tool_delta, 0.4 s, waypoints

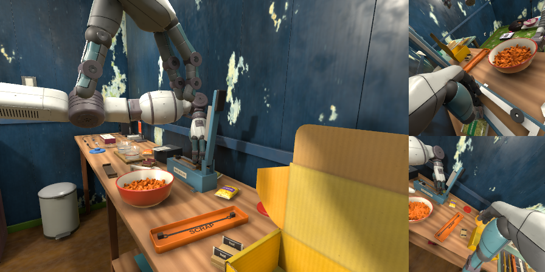R -92 -14 304, 0 100 0, 81 0 59, 119, tips 21 -14 152, 30 130 154, 6 130 155. L -27 246 821, 0 100 -1, -20 1 98, 32, tips 22 -32 153, 34 -83 154, 9 -85 154. Base. Camera 345, 0 18 98, 100 -2 0

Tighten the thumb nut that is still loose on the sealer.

Rt500500500 L499501500500500485499t499499500i500501500m500501500
